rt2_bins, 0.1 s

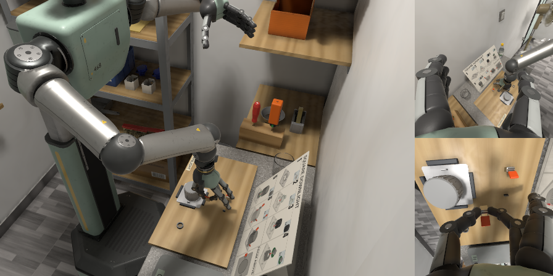R 523 -76 85, 7 1 -100, 99 9 7, 9, tips 0 -14 144, 23 84 142, 0 13 145, -23 84 142. L 493 131 601, 69 -60 -41, -70 -69 -16, 126, tips 0 76 145, 23 -74 147, 0 -74 147, -23 -74 147. Camera 799 -782 1085, -27 68 -69, 92 39 2

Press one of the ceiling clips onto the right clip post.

0 114 126 131 128 128 128 255 128 128 128 128 128 128 128 128 128 128 128 128 128 128 128 128 128 128 0 128 128 128 128 128 128 128 128 128 128 128 128
